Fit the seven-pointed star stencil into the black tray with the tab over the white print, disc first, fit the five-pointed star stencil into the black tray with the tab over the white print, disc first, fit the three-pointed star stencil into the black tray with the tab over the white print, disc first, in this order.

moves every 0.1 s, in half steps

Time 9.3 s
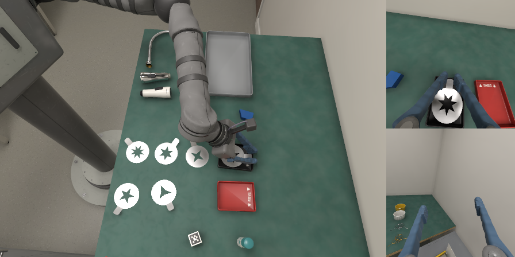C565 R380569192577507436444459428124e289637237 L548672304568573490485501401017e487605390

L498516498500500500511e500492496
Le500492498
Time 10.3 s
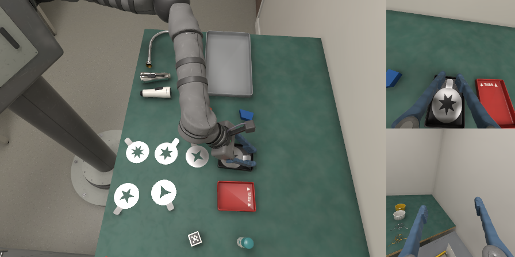C565 R380569192577507436444459428124e289637237 L547673303568573490484501401028e487604389

L461456486500510500500e504434498
L441452477500518500500e502420500
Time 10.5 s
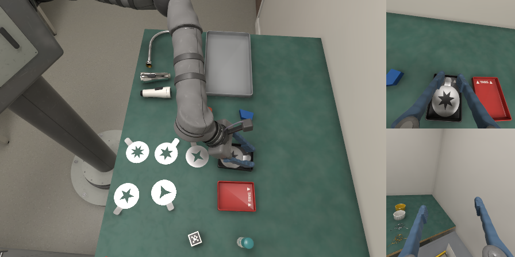C565 R380569192577507436444459428124e289637237 L544669302568573488482500402033e488599389

L423458469500530502500e500422506
L410466464502540502500
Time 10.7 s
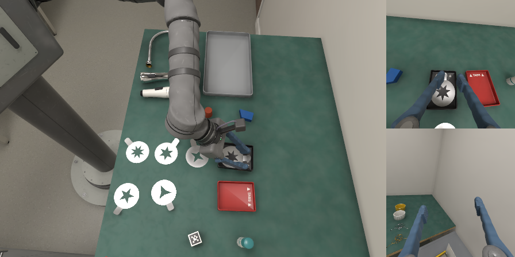C565 R380569192577507436444459428124e289637237 L538666299567573482474500403033e488593389

L404474462502546502500
L400480462504550502500
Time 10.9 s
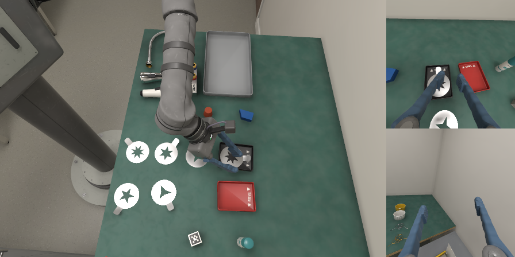C565 R380569192577507436444459428124e289637237 L531664296564573474462501408033e488589391

L398484461502552502500
L398486461502552502500
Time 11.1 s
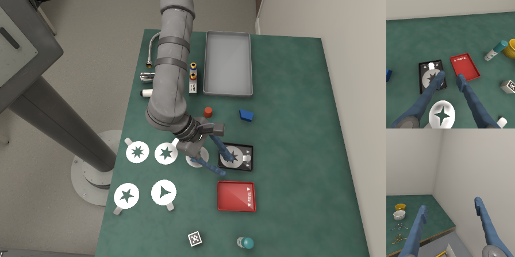C565 R380569192577507436444459428124e289637237 L523663293559573467449502414033e488587393

L398490459502552502500
L398492461502552502500e501490512
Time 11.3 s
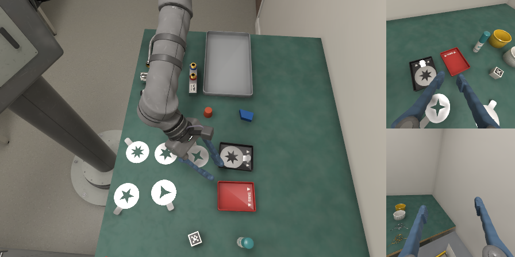C565 R380569192577507436444459428124e289637237 L515662289554574459437502422033e488587394

L398494461502552504500
L396496461502552504500
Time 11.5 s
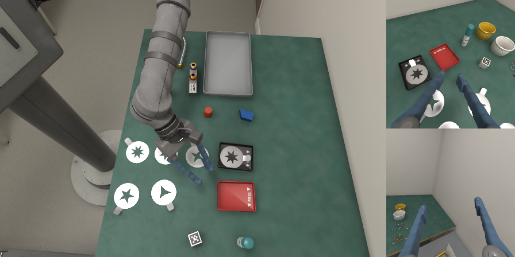C565 R380569192577507436444459428124e289637237 L507661286547574452427502432033e488586395

L396498461502552502500
L396500461502554502500
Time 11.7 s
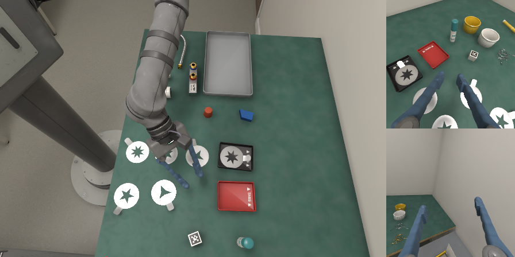C565 R380569192577507436444459428124e289637237 L499661282540575447418502443033e488586395

L394502461502554502500
L396504463502554502500e497496486
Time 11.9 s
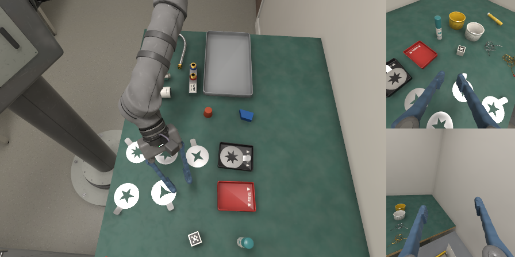C565 R380569192577507436444459428124e289637237 L491661279531575442411503455033e488586395

L394506463502552502500
L396506463502552502500
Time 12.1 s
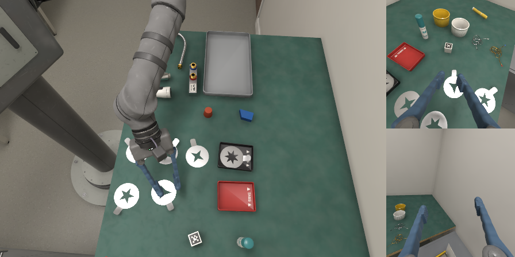C565 R380569192577507436444459428124e289637237 L482662276522576439405503468033e488586393

L396508463502552502500e495510474
L396510463502552502500e495512468
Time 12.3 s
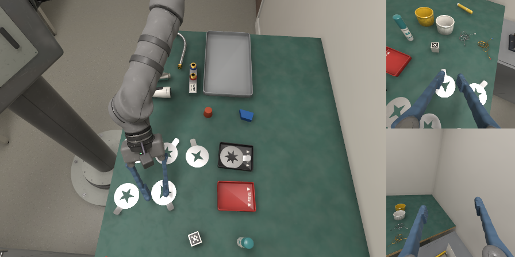C565 R380569192577507436444459428124e289637237 L474662273513577437402503482033e488586391

L396514465502552504500e492510464
L396516465502554504500e488506456
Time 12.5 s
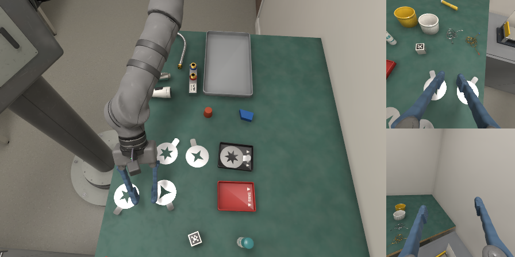C565 R380569192577507436444459428124e289637237 L466663270504577436400502496033e487587388

L398520465502552502500e486506451
L400524464500552502500e484510447
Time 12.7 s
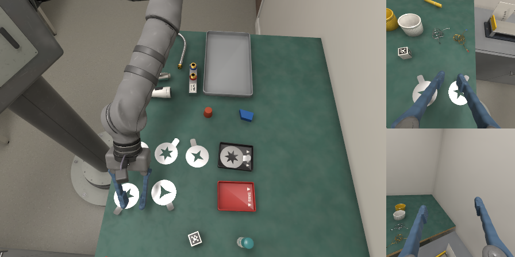C565 R380569192577507436444459428124e289637237 L458665267494578437401501511033e486587384

L408530468500552502500e484518449
L421534474500550502500
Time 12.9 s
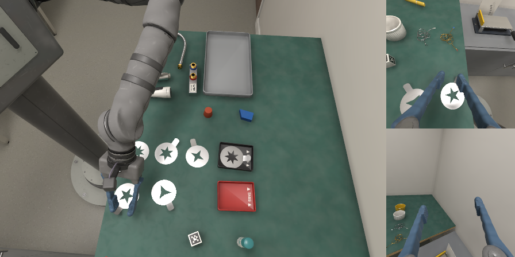C565 R380569192576507436444459428124e289637237 L451668264485578439403501525033e485588379

L441536483502540502500
L459532488500530502500
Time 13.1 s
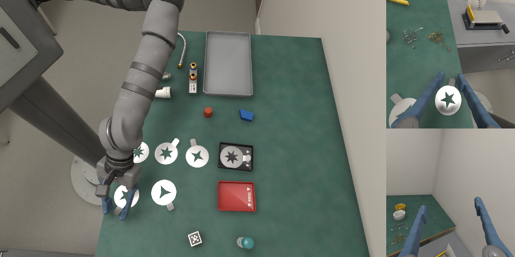C565 R380569192577507436444459428124e289637237 L446670262478578441407500536033e484590376

L480522495
L492514498
